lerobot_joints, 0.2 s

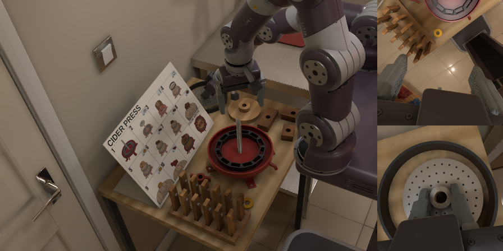R joints 5 93 15 45 1 -8 -1, 646 -244 26, 58 -6 -81, -10 -100 0, 31. L joints -18 3 6 134 0 35 -32, 308 110 405, 0 0 -100, -76 -65 0, 94. Torso joints 917. Base. Camera -87 859 1219, 43 -55 -72, -85 -51 -12
{"right_j1.pos": 5.3, "right_j2.pos": 92.5, "right_j3.pos": 15.1, "right_j4.pos": 44.7, "right_j5.pos": 1.1, "right_j6.pos": -8.2, "right_j7.pos": -0.8, "right_grip.pos": 33, "left_j1.pos": -17.7, "left_j2.pos": 3.3, "left_j3.pos": 6.5, "left_j4.pos": 134.5, "left_j5.pos": 0.0, "left_j6.pos": 35.4, "left_j7.pos": -31.9, "left_grip.pos": 100, "t1.pos": 916.8, "forward.pos": 0.0, "left.pos": 0.0, "turn_left.pos": 0.0}

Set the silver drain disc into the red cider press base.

{"right_j1.pos": 5.6, "right_j2.pos": 82.3, "right_j3.pos": 19.4, "right_j4.pos": 53.2, "right_j5.pos": -2.9, "right_j6.pos": -10.0, "right_j7.pos": -1.1, "right_grip.pos": 0, "left_j1.pos": -17.7, "left_j2.pos": 3.1, "left_j3.pos": 6.5, "left_j4.pos": 134.8, "left_j5.pos": 0.0, "left_j6.pos": 35.3, "left_j7.pos": -31.8, "left_grip.pos": 100, "t1.pos": 917.2, "forward.pos": -0.1, "left.pos": 0.0, "turn_left.pos": 0.0}
